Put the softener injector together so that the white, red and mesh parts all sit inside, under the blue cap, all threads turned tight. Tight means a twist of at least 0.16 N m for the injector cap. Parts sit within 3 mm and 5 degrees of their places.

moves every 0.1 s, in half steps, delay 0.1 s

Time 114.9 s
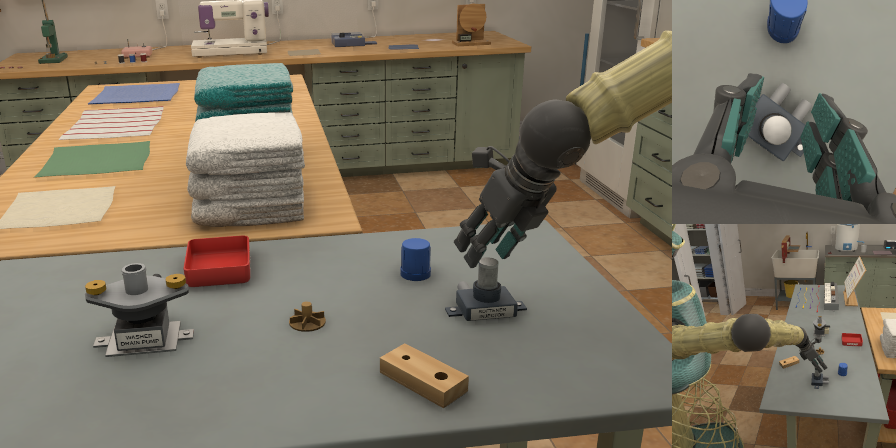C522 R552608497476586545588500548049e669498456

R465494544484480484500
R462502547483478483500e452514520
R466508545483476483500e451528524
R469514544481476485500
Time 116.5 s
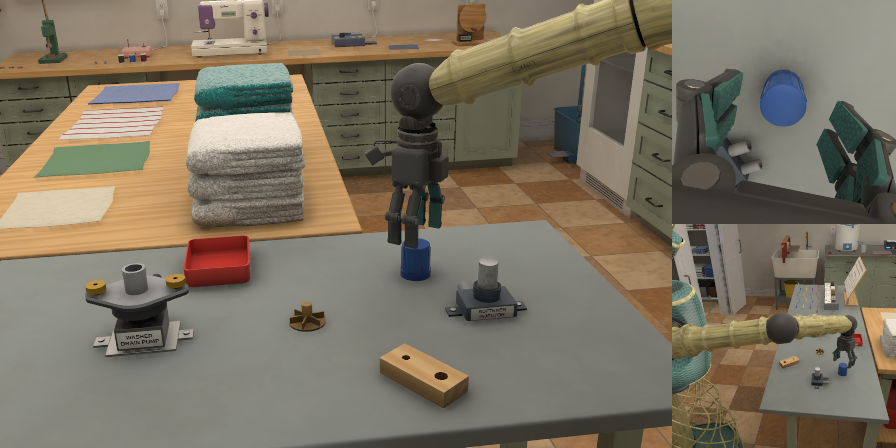C522 R530615526500600500552500586082e627517468

R501508498
R502518497
R502532497
R501540498
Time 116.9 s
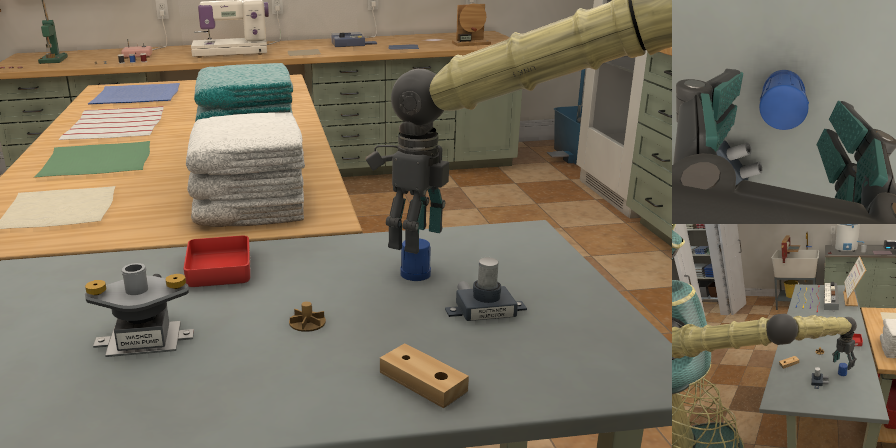C522 R530618526500600500552500586082e627518468

R498534499
R498524499
R500516497
R501510498
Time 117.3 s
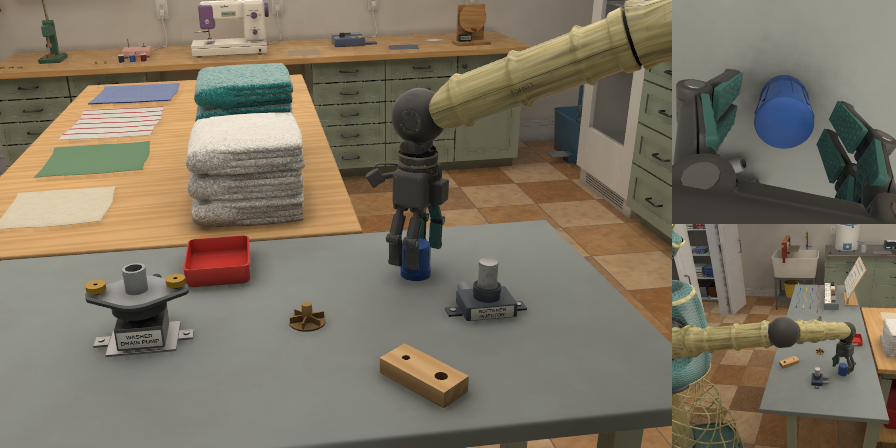C522 R530625526500600500552500586082e626522469

R500504500
hold
R498500499500500500460
R498500499500500500460
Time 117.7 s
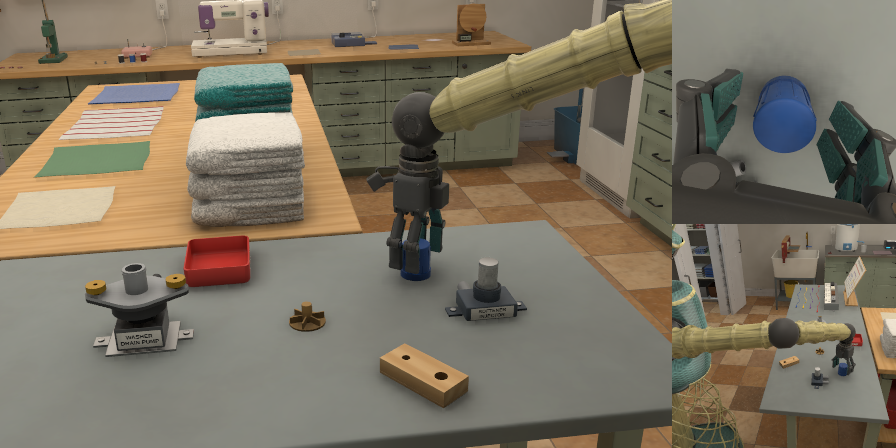C522 R530626526500600500552500586082e626522469

R500500500500500500460
R500498500500500500472
hold
hold
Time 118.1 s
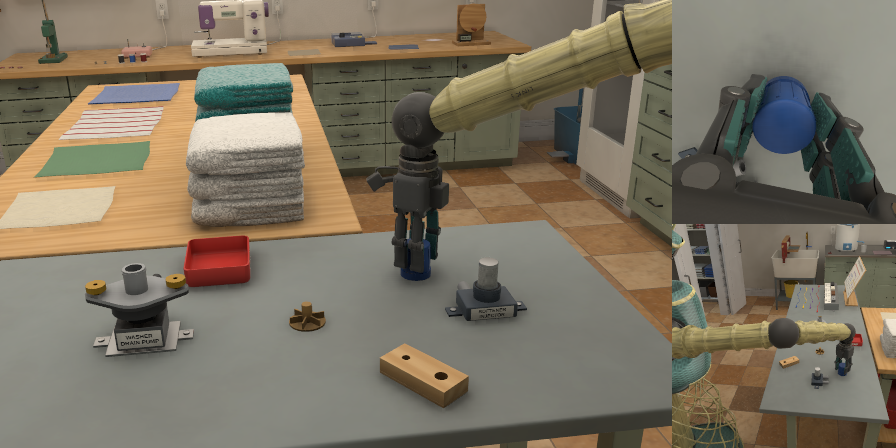C522 R530626526500600500552500586043e626523469

R500500500500500500493
R500500500500500500504
hold
hold
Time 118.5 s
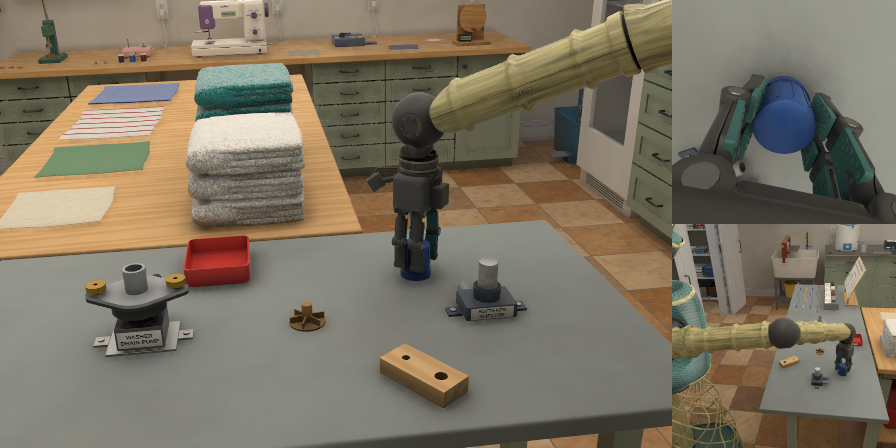C522 R530627526500600500552500586043e626523469

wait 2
R501486498500498500500
R505472493500494500500
R518452478500486500500
R534440462500478500500
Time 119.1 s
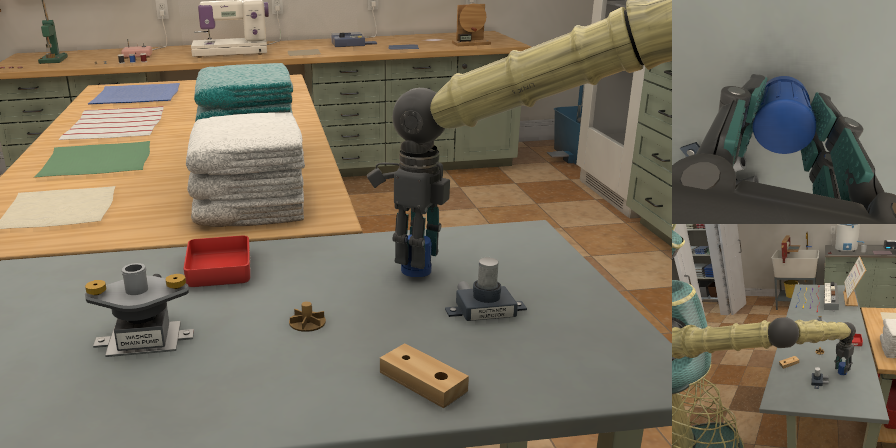C522 R531624525500600500550500587043e627521469

R547432450500472500500
R555434439498466499500
R559438436498464499500
R560442435498464499500
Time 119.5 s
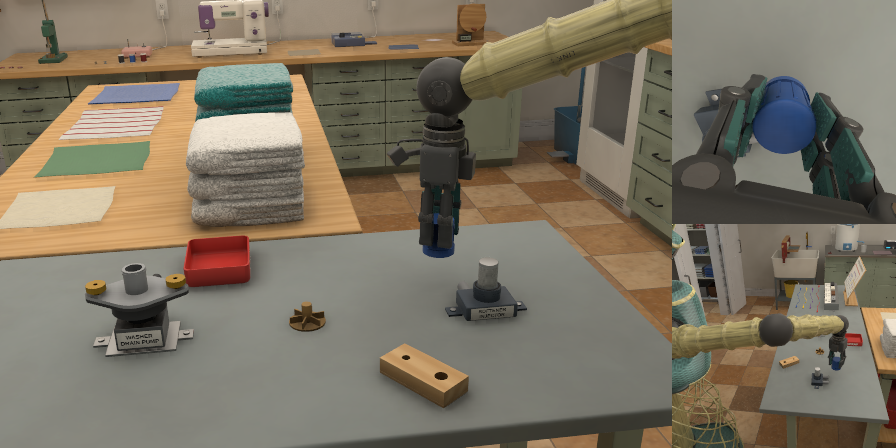C522 R540610515500600501531499595043e642510466

R563448431498464499500
R563456431498466499500
R556478441498472499500
R545502453497478498500
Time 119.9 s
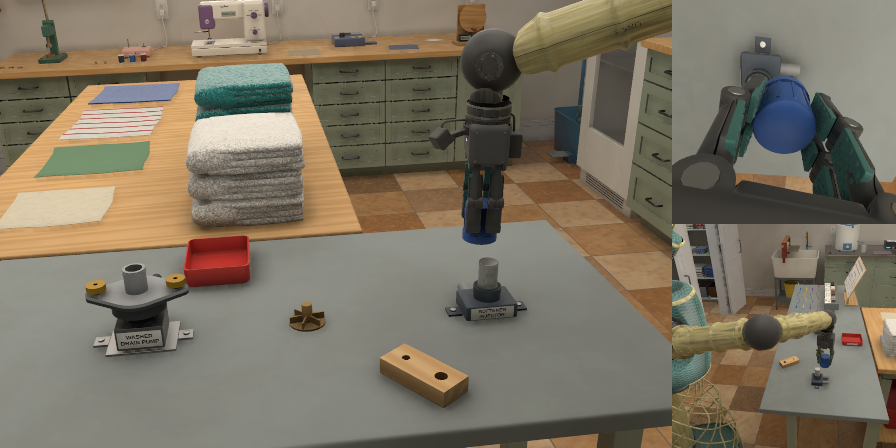C522 R554599501500600501505499600043e661503460

R525520471497486498500
R509526487498494499500
R502518497
hold
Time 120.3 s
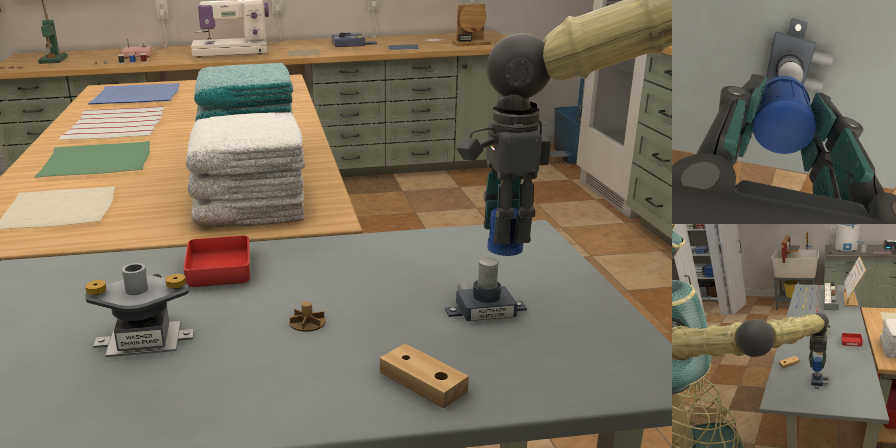C522 R560601494500600500493500600043e668503458

hold
hold
R488502499
R477504498
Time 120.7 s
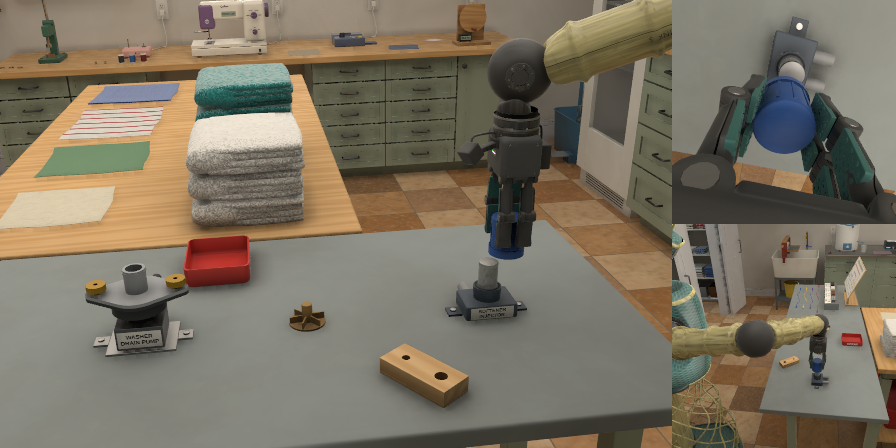C522 R560602494500600500494500600043e668504459

R472508498
R477510498
R484514499
R493516500
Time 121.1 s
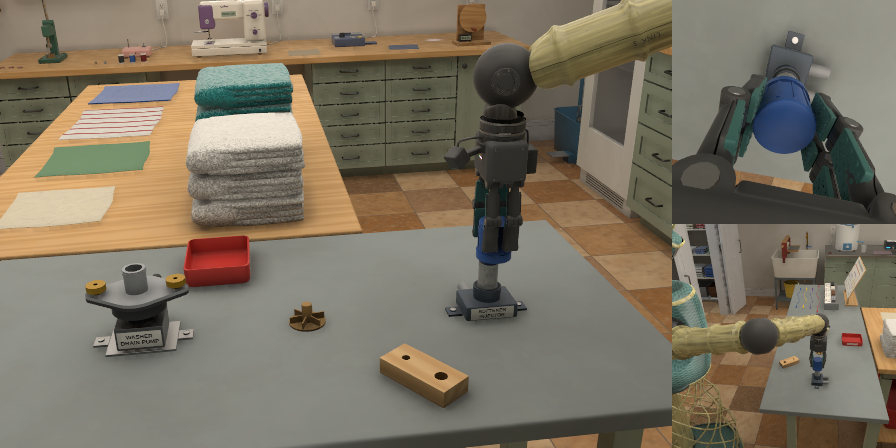C522 R555604494500600500494500600043e663504460

R497518500
R498518499
R498516499
R498512499
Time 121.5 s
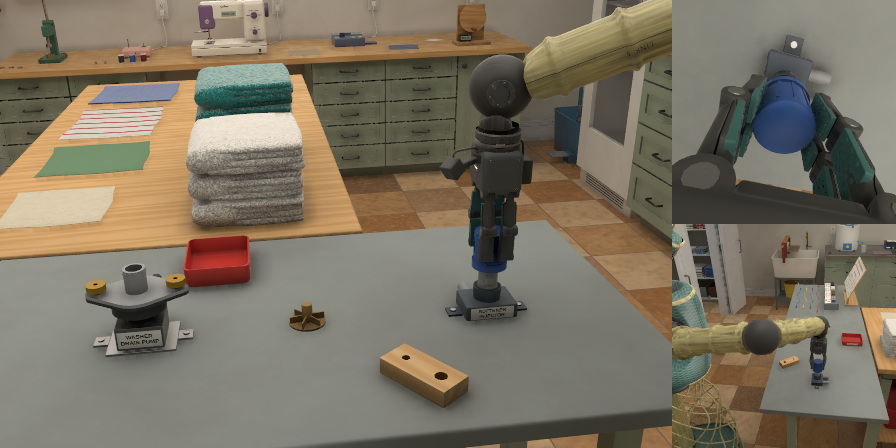C522 R554608494500600500494500600043e661506461

hold
hold
hold
R500512500
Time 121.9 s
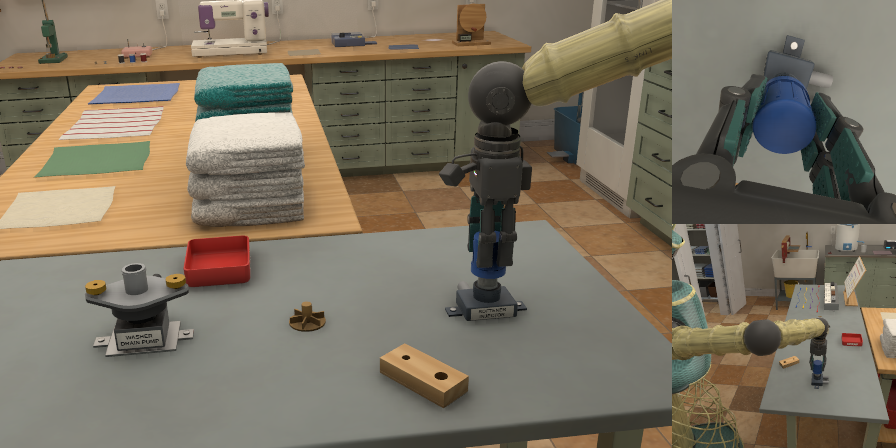C522 R554610494500600500494500600043e661507462

R500524500
R500528500
R500524500
R498518499
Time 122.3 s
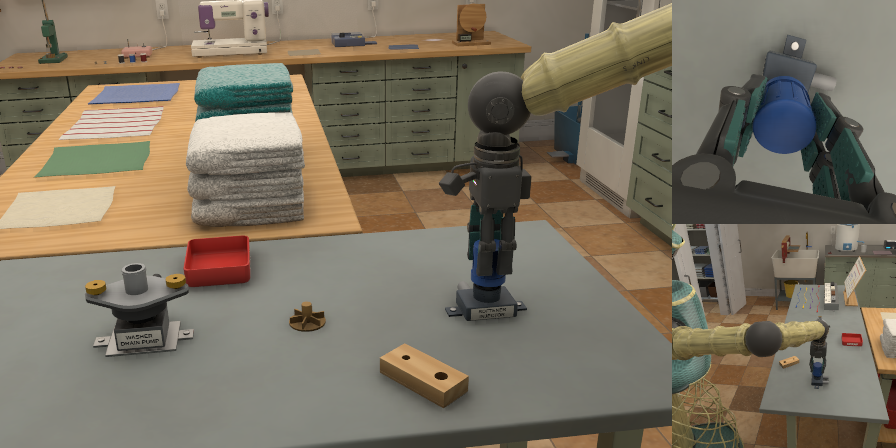C522 R554614494500600500494500600043e660509462

R498512499
hold
R501504498
hold
